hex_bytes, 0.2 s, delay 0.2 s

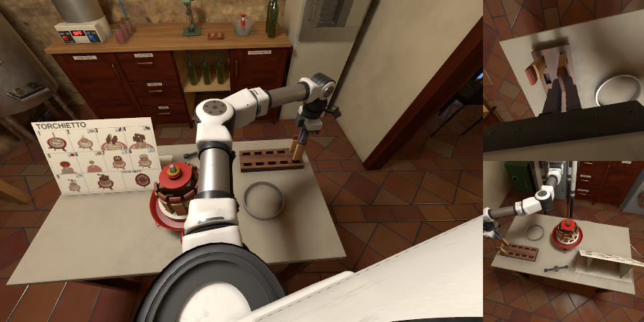R 243 523 540, -1 100 0, 11 0 -99, 9. Base. Camera 694, 0 77 63, 100 0 0

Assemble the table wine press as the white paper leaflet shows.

59A7E87157E17FD3EFFFF800800800
